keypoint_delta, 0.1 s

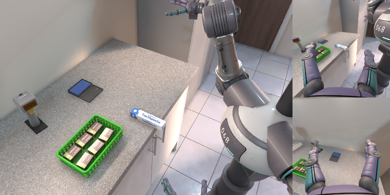R 92 353 823, -96 7 25, 25 -10 96, 83, tips 0 -50 96, 8 49 97, -8 49 97. L 95 522 236, -11 7 99, 97 21 10, 83, tips 0 50 96, 8 -49 97, -8 -49 97. Camera 810, 0 71 71, 100 -1 0

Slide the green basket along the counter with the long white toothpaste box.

hold
